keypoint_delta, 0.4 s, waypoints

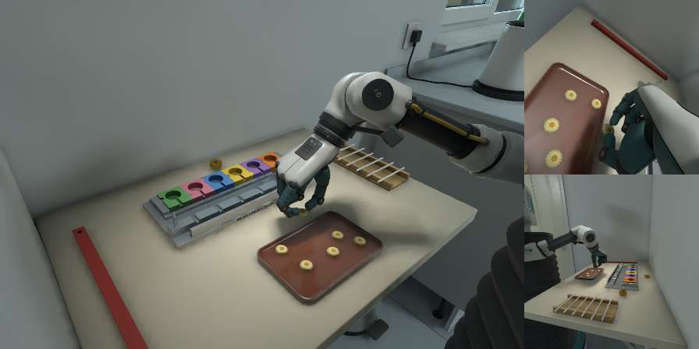R 78 376 475, 0 100 0, -86 0 -50, 5, tips 18 32 107, 19 59 108, 6 44 69, -10 40 62, -22 40 56. Base. Camera 425, 1 53 85, 100 -2 0

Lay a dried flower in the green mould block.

R389465603498499490501499509t500501499i500498499m500500501r500500501l500500500 B500500500
